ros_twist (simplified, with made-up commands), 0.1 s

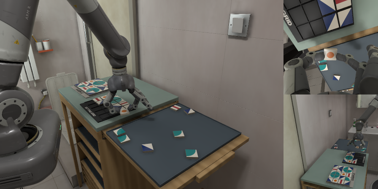R 412 254 902, 4 0 -100, 100 0 4, 32, tips 0 -30 158, 30 113 166, 0 25 160, -30 114 165. Base. Camera 285 -550 1341, 23 88 -41, 96 -27 -3

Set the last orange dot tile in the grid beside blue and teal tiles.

twist: {linear: {x: -0.088, y: 0.200, z: 0.004}, angular: {x: 0.01, y: 0.03, z: 0.50}}
gripper: {position: 0.017}
thumb: {thumb_x: 0.000, thumb_y: 0.000, thumb_z: 0.000}
index: {index_x: 0.000, index_y: 0.000, index_z: 0.000}
middle: {middle_x: 0.000, middle_y: 0.000, middle_z: 0.000}
ring: {ring_x: 0.000, ring_y: 0.000, ring_z: 0.000}
cmd_vel: {linear: {x: 0.000, y: 0.000}, angular: {z: 0.00}}
